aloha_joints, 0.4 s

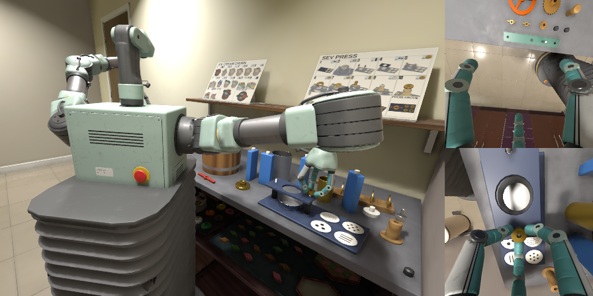R joints 69 137 -75 122 -98 94 -147, 99 -559 902, 10 10 -99, 23 -97 -8, 24, tips 0 -20 147, 17 10 147, -18 10 147. L joints 128 32 -116 62 -105 127 -109, 559 291 1095, 0 0 -100, 0 -100 0, 142, tips 0 82 147, 71 -41 147, -71 -41 147. Torso joints 247. Base. Camera -539 -323 1213, 95 10 -28, 11 -99 4
[2.239, 0.555, -2.030, 1.084, -1.829, 2.210, -1.904, 1.00, 0.000, 0.082, 0.147, 0.071, -0.041, 0.147, -0.071, -0.041, 0.147, 1.205, 2.389, -1.311, 2.125, -1.704, 1.633, -2.559, 0.17, 0.000, -0.020, 0.147, 0.017, 0.010, 0.147, -0.018, 0.010, 0.147, 0.247, 0.000, 0.000, 0.000]

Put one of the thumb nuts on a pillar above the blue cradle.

[2.239, 0.555, -2.030, 1.084, -1.829, 2.210, -1.904, 1.00, 0.000, 0.082, 0.147, 0.071, -0.041, 0.147, -0.071, -0.041, 0.147, 1.205, 2.389, -1.313, 2.126, -1.705, 1.632, -2.557, 0.27, 0.000, -0.029, 0.147, 0.025, 0.015, 0.147, -0.026, 0.015, 0.147, 0.247, 0.000, 0.000, 0.000]
